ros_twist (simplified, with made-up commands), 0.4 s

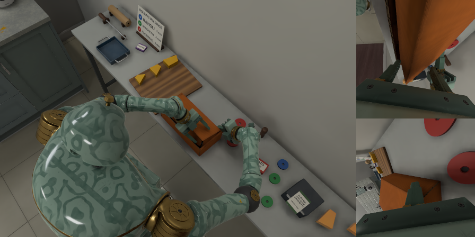R 560 -125 69, 14 70 -70, -14 -68 -72, 0. L 455 -80 125, 16 -64 -75, 91 -20 36, 76. Base. Camera -5 -308 1227, 37 29 -88, 60 -80 -1

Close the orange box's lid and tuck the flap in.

right_twist: {linear: {x: 0.000, y: 0.000, z: 0.000}, angular: {x: 0.00, y: 0.00, z: 0.00}}
right_gripper: {position: 0.000}
left_twist: {linear: {x: -0.059, y: 0.014, z: -0.011}, angular: {x: 0.02, y: 0.15, z: -0.01}}
left_gripper: {position: 0.090}
cmd_vel: {linear: {x: 0.000, y: 0.000}, angular: {z: 0.000}}
